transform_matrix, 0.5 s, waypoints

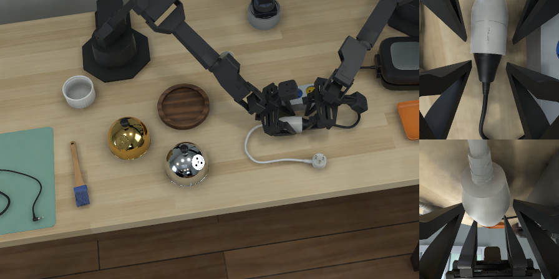R 415 5 879, 13 68 -72, -99 15 -4, 62. L 421 49 886, -3 -35 -94, -99 16 -3, 45. Camera 1440 -293 2523, -52 3 -85, 14 99 -5
right matrix: -0.083 -0.988 0.129 0.415 -0.717 0.149 0.681 0.005 -0.692 -0.036 -0.721 0.879; gripper: 0.062
left matrix: -0.155 -0.987 -0.032 0.421 -0.923 0.156 -0.352 0.049 0.353 -0.025 -0.935 0.886; gripper: 0.045

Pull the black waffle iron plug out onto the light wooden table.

right matrix: -0.088 -0.988 0.126 0.415 -0.716 0.151 0.681 0.006 -0.692 -0.031 -0.721 0.874; gripper: 0.039
left matrix: -0.153 -0.988 -0.029 0.422 -0.924 0.154 -0.351 0.049 0.352 -0.027 -0.936 0.885
